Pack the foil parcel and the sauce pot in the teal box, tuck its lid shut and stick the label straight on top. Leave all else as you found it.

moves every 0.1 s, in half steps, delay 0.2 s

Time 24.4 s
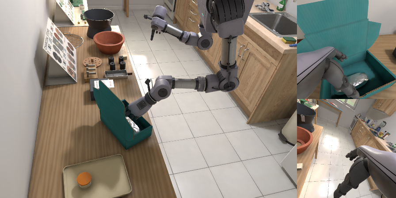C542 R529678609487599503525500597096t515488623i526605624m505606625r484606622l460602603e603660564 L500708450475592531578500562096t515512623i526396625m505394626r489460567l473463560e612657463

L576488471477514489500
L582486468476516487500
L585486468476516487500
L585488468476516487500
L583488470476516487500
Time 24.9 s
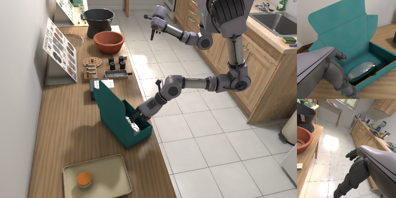C542 R529678609487599503525500597096t515488623i526605624m505606625r484606622l460602603e603660564 L518705443486598517585503553096t515512623i526396625m505394626r489460566l473462559e628650457

L566490476479514490500
L551492480484510493500
L528496489
L510500496497502497500
hold
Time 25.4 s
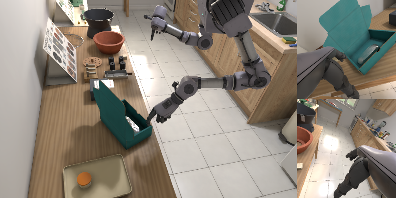C542 R529678609487599503525500597096t515488623i526605624m505606625r484606622l460602603e603660564 L536703436495600500591504542096t515512623i526396625m505394626r489460566l473462559e640641452

hold
L500500500
hold
hold
B505503507
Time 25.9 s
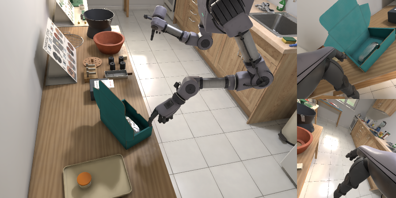C542 R529678609487599503525500597096t515488623i526605624m505606625r484606622l460602603e603660564 L536703435496600500591503541096t515512623i526396625m505394626r489460566l473462559e640641452

B515511522
B527520540
B537528555
B542531563
B541530561
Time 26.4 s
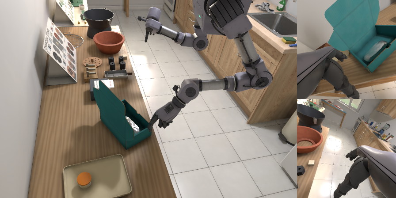C542 R511678595487599502515500599096t515488623i526605624m505606625r484606622l460602603e589660557 L535703423496600499586503550096t515512623i526396625m505394626r489460566l473462559e637641450

B536526553
B525518537
B511508517
hold
hold
